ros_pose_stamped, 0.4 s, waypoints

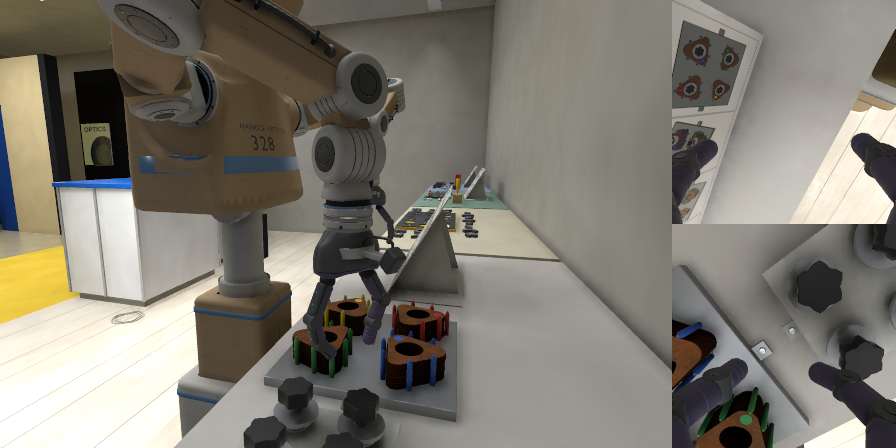R 368 -373 123, 0 0 -100, -61 -79 0, 46, tips 0 -36 146, 0 26 146. L 277 184 136, 0 0 -100, -92 -40 0, 102, tips 0 60 146, 0 -59 147. Base. Camera 484 -810 352, -28 94 -17, 96 29 0
right_pose: {position: {x: 0.3676, y: -0.3729, z: 0.1226}, orientation: {x: -0.946, y: 0.323, z: 0.003, w: 0.002}}
right_gripper: {position: 0.0456}
right_thumb: {thumb_x: 0.0000, thumb_y: -0.0358, thumb_z: 0.1457}
right_index: {index_x: 0.0000, index_y: 0.0265, index_z: 0.1456}
left_pose: {position: {x: 0.2769, y: 0.1838, z: 0.1360}, orientation: {x: 0.836, y: -0.549, z: 0.001, w: 0.001}}
left_gripper: {position: 0.1020}
left_thumb: {thumb_x: 0.0000, thumb_y: 0.0595, thumb_z: 0.1461}
left_index: {index_x: 0.0000, index_y: -0.0591, index_z: 0.1467}
base: {forward: 0.0000, left: 0.0000, turn_left: 0.000}

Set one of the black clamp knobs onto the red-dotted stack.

right_pose: {position: {x: 0.4003, y: -0.4299, z: 0.1156}, orientation: {x: -0.962, y: 0.272, z: 0.001, w: 0.000}}
right_gripper: {position: 0.0482}
right_thumb: {thumb_x: 0.0000, thumb_y: -0.0328, thumb_z: 0.1457}
right_index: {index_x: 0.0000, index_y: 0.0325, index_z: 0.1466}
left_pose: {position: {x: 0.2768, y: 0.1837, z: 0.1360}, orientation: {x: 0.836, y: -0.549, z: 0.001, w: 0.001}}
left_thumb: {thumb_x: 0.0000, thumb_y: 0.0600, thumb_z: 0.1461}
left_index: {index_x: 0.0000, index_y: -0.0600, index_z: 0.1466}
